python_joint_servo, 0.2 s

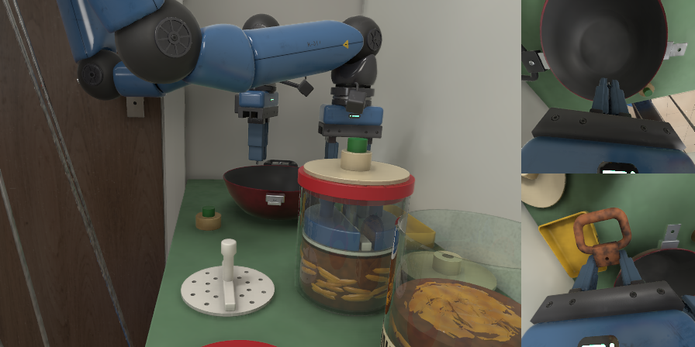R joints -17 23 78 0 -102 -59, 551 -69 99, -1 0 -100, -97 23 1, 40. L joints -21 5 106 0 -111 166, 435 81 116, 0 0 -100, -57 -82 0, 8. Torso joints 723. Base. Camera 239 -651 252, 26 94 -23, 96 -26 3
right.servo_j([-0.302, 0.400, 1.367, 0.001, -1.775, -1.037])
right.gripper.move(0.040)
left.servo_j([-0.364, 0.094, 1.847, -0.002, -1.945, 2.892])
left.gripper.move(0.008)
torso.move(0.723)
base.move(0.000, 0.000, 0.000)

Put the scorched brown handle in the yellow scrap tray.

right.servo_j([-0.290, 0.546, 1.110, 0.001, -1.655, -1.076])
right.gripper.move(0.035)
left.servo_j([-0.363, 0.095, 1.846, -0.001, -1.944, 2.892])
left.gripper.move(0.005)
